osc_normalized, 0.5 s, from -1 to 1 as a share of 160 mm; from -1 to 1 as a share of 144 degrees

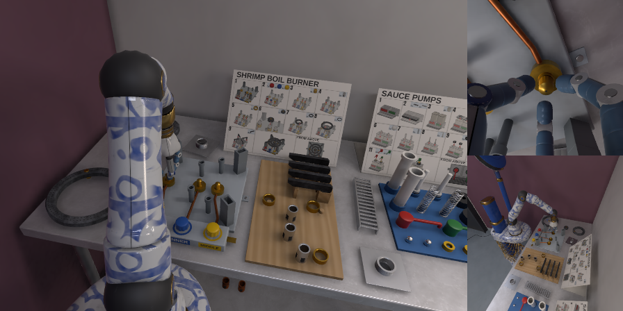R 499 128 62, 0 0 -100, 80 60 0, 26, tips 0 -20 146, 18 11 146, -19 10 147. Base. Camera -159 -168 701, 77 11 -62, 18 -98 6

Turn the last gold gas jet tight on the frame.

[0.000, 0.001, 0.002, -0.003, 0.004, 0.435, 0.64, 0.000, 0.000, 0.000, 0.000, 0.000, 0.000, 0.000, 0.000, 0.000, 0.000, 0.000, 0.000]
